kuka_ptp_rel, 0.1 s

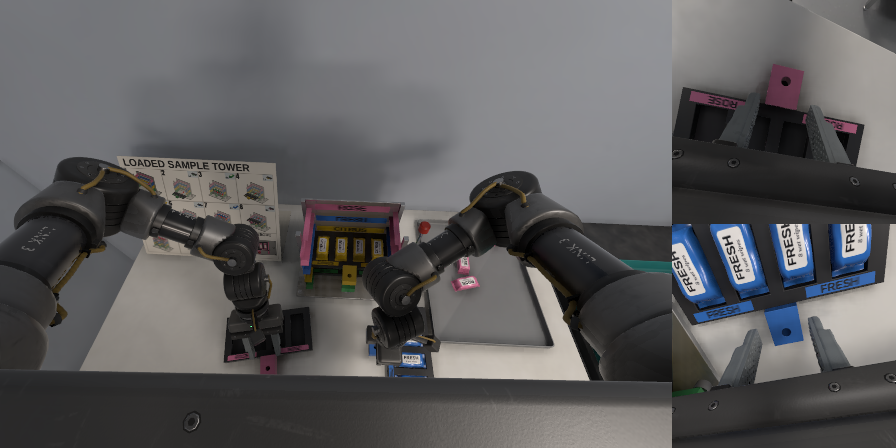R joints 65 7 -122 119 -71 -38 114, 259 -104 52, 0 0 -100, -100 3 0, 50. L joints 69 24 -125 109 -53 -1 0, 241 176 48, -49 -8 -87, -16 99 -1, 50. Torso joints 938. Base. Head 1 56. Camera 121 5 772, 56 1 -83, 2 -100 0

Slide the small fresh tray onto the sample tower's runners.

R: PTP_REL {A1 0.01, A2 -0.32, A3 0.04, A4 -0.10, A5 -0.23, A6 0.14, A7 0.34}
L: PTP_REL {A1 -0.01, A2 0.24, A3 -0.06, A4 0.05, A5 0.10, A6 -0.04, A7 -0.25}
